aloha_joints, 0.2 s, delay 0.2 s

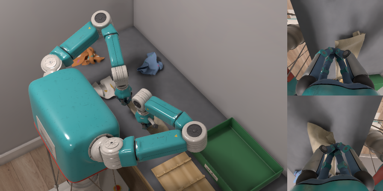R joints 95 51 -74 137 -89 86 151, 313 -124 102, 11 1 -99, -71 70 -7, 0, tips 0 -4 124, 7 0 125, 0 7 128, -7 0 128. L joints 110 38 -85 128 -85 75 157, 308 51 103, 11 -1 -99, 70 71 7, 0, tips 0 6 125, 7 0 124, 0 -8 125, -6 0 125. Torso joints 313. Base. Camera -270 -937 1484, 37 53 -76, 83 -55 2
[1.914, 0.661, -1.478, 2.232, -1.477, 1.315, 2.737, 0.00, 0.000, 0.006, 0.125, 0.007, 0.000, 0.124, 0.000, -0.008, 0.125, -0.006, 0.000, 0.125, 1.665, 0.888, -1.295, 2.392, -1.547, 1.493, 2.632, 0.00, 0.000, -0.004, 0.124, 0.007, 0.000, 0.125, 0.000, 0.007, 0.128, -0.007, 0.000, 0.128, 0.313, 0.000, 0.000, 0.000]

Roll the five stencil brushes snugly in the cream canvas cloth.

[1.840, 0.633, -1.515, 2.226, -1.494, 1.274, 2.732, 0.00, 0.000, -0.014, 0.112, -0.018, 0.000, 0.106, 0.000, 0.019, 0.106, 0.022, 0.000, 0.106, 1.591, 0.862, -1.338, 2.384, -1.572, 1.459, 2.625, 0.00, 0.000, 0.013, 0.112, -0.020, 0.000, 0.105, 0.000, -0.027, 0.107, 0.025, 0.000, 0.106, 0.314, 0.000, 0.000, 0.000]
